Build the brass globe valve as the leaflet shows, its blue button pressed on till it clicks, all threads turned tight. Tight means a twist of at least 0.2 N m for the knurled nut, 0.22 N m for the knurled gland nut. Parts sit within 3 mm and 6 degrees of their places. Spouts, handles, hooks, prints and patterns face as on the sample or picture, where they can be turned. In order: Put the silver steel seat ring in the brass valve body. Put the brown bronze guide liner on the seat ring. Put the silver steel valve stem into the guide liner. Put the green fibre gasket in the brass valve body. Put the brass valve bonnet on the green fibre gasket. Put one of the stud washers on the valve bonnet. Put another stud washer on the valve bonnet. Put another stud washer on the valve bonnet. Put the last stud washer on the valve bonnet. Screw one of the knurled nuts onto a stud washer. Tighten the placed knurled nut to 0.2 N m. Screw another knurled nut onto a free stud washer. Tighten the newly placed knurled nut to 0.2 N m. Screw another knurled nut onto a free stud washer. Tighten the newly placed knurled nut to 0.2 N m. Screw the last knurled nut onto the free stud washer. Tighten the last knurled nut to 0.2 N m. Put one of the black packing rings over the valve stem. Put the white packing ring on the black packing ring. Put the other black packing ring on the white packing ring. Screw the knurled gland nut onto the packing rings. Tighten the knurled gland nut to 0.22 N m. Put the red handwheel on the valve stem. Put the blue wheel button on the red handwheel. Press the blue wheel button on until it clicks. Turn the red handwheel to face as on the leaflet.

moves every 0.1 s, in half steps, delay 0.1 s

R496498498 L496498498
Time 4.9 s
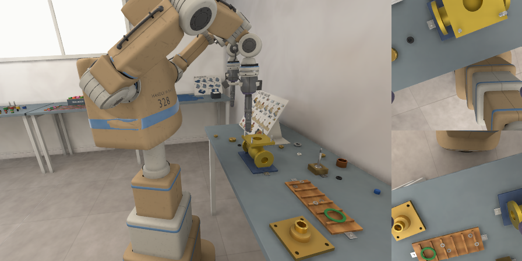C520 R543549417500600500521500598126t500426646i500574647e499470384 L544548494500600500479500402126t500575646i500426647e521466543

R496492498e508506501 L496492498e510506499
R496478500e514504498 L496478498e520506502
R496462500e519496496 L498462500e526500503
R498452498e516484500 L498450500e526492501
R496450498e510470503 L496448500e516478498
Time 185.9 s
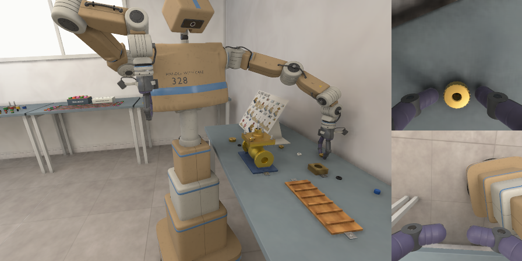C520 R459545421500600500486500599018t500482631i500517631e407460429 L658620483500600501479501402037t500527646i500473646e618520509

Lt500499500i500503500
Lt500492496i500515494
Lt500482491i500528486
Lt500475487i500535480
Lt500476489i500534482
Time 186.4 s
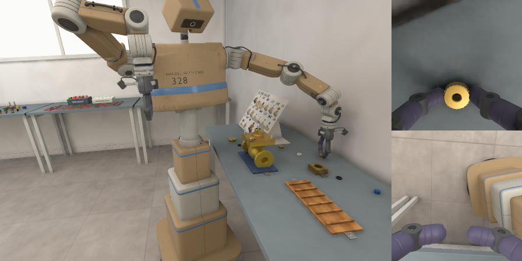C520 R459545421500600500486500599018t500482631i500517631e407460429 L658620483500600501479501402020t500519645i500482646e618520509

Lt500476489i500535482
Li500535481
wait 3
L496496504
L495496506
hold
hold
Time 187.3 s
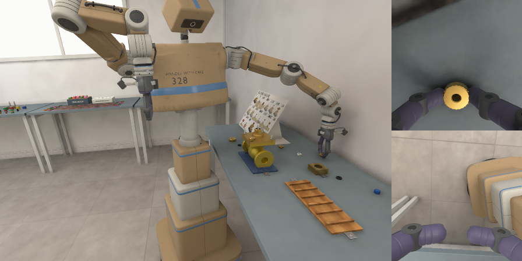C520 R459545421500600500486500599018t500482631i500517631e407460429 L658620483500600501479501402019t500518645i500482645e618520509

L496494502
hold
L494486501
L488470501
L468456498500496500500
L439448491500490500500
L417444487500488500500
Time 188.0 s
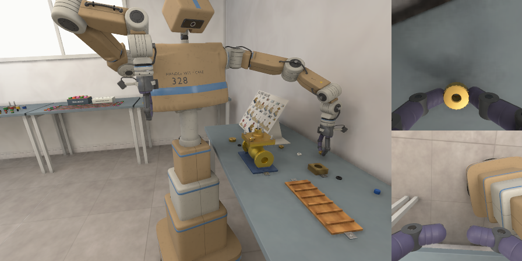C520 R459545420500600500486500599018t500482631i500517631e407460429 L657617483500600501480501402019t500518645i500482645e621514514

L403440483500486500500
L400442481500486502500
L402444481500486502500
L401444483502486502500
L399444483502486502500
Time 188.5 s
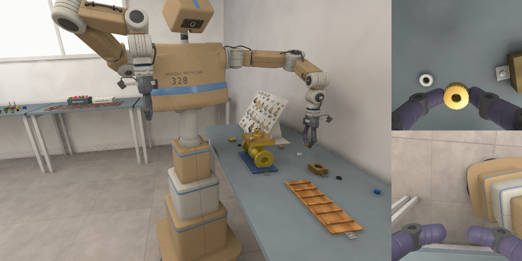C520 R459545421500600500486500599018t500482631i500517631e407460429 L633601478501600500493500400019t500518645i500482645e626505524

L400444481502484502500e493472469
L398442480502484502500e491458459
L400444481502486502500e484450448
L399446483502486502500e478444443
L403444483502486502500e472442441
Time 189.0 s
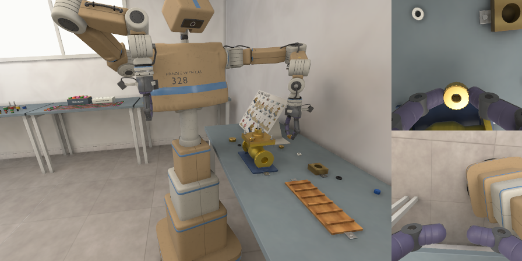C520 R459546421500600500486500599018t500482631i500517631e407460429 L607587472501600500506500400019t500518645i500482645e624496518

L409448486502486502500e466442442
L425458488502488502500e471456452
L447470492502492502500
L468480496
L488492501500498500500
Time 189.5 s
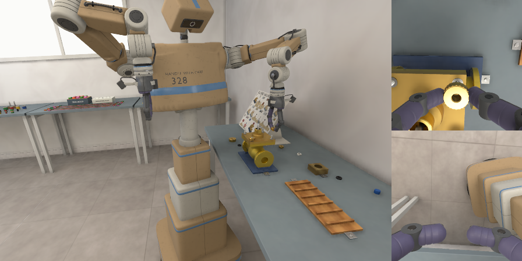C520 R459545420500600500486500599018t500482631i500517631e407460429 L586575468500600500517500402019t500518645i500482645e617484505

hold
hold
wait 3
L500498502
hold
hold
